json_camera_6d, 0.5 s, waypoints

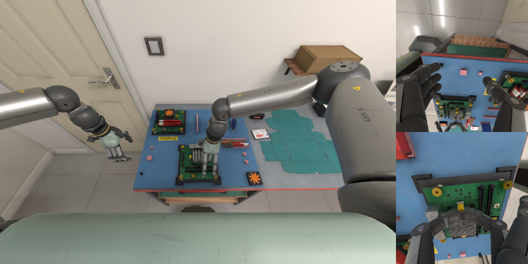R 47 121 675, -11 62 78, 1 78 -62, 0, tips 0 -10 129, 23 102 129, 0 5 131, -23 102 130. L -337 82 627, 17 58 80, -1 -81 59, 82, tips 0 51 145, 23 -49 146, 0 -49 146, -23 -49 146. Base. Head 0 54. Camera 692, 0 -58 -81
{"right": {"position": [0.047, 0.121, 0.675], "rotation": [0.994, 0.061, 0.093, 0.010, 0.782, -0.623], "gripper": 0.000, "thumb": [0.000, -0.010, 0.129], "index": [0.023, 0.102, 0.129], "middle": [0.000, 0.005, 0.131], "ring": [-0.023, 0.102, 0.130]}, "left": {"position": [-0.337, 0.082, 0.627], "rotation": [-0.985, 0.111, 0.132, -0.012, -0.809, 0.588], "gripper": 0.082, "thumb": [0.000, 0.051, 0.145], "index": [0.023, -0.049, 0.146], "middle": [0.000, -0.049, 0.146], "ring": [-0.023, -0.049, 0.146]}, "base": [0.000, 0.000, 0.000], "head": [-0.001, 0.944]}

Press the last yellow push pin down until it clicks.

{"right": {"position": [0.048, 0.133, 0.689], "rotation": [1.000, -0.013, -0.006, 0.006, 0.790, -0.613], "gripper": 0.000, "thumb": [0.000, -0.007, 0.128], "index": [0.023, 0.092, 0.137], "middle": [0.000, 0.000, 0.128], "ring": [-0.023, 0.093, 0.136]}, "left": {"position": [-0.337, 0.083, 0.626], "rotation": [-0.985, 0.112, 0.133, -0.012, -0.809, 0.588], "gripper": 0.083, "thumb": [0.000, 0.051, 0.144], "index": [0.023, -0.050, 0.146], "middle": [0.000, -0.050, 0.146], "ring": [-0.023, -0.049, 0.146]}, "base": [0.000, 0.000, 0.000], "head": [-0.001, 0.944]}
